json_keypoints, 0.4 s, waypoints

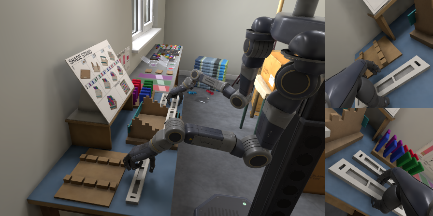R 440 -443 16, 4 0 -100, 100 -2 4, 38, tips 15 22 124, 23 75 125, 6 75 124, -10 40 64, -21 39 58. L 527 193 43, 4 1 -100, -100 1 -4, 70, tips 15 -4 124, 24 -89 125, 6 -89 125, -10 -40 66, -21 -39 60. Base. Camera 391 799 644, 9 -88 -47, -99 -13 5
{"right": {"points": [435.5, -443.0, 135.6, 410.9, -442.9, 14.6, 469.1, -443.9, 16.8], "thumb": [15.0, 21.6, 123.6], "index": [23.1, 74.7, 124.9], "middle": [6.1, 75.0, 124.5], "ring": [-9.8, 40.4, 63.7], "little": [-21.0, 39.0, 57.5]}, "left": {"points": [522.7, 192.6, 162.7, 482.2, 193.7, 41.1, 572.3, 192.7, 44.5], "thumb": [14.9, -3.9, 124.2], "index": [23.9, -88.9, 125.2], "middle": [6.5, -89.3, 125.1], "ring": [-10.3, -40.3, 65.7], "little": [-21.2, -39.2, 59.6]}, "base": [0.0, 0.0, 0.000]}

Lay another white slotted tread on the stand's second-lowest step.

{"right": {"points": [435.3, -443.1, 139.7, 418.6, -442.9, 18.9, 461.7, -444.0, 20.7], "thumb": [17.5, 52.5, 114.2], "index": [22.3, 56.5, 121.4], "middle": [5.5, 59.0, 119.1], "ring": [-9.7, 40.4, 59.0], "little": [-20.5, 39.1, 54.7]}, "left": {"points": [522.8, 192.5, 162.7, 482.3, 193.6, 41.1, 572.4, 192.6, 44.5], "thumb": [14.9, -4.0, 124.2], "index": [23.9, -89.5, 125.1], "middle": [6.4, -89.2, 124.9], "ring": [-10.4, -40.5, 65.8], "little": [-20.4, -38.2, 59.5]}, "base": [-0.3, -0.2, 0.000]}
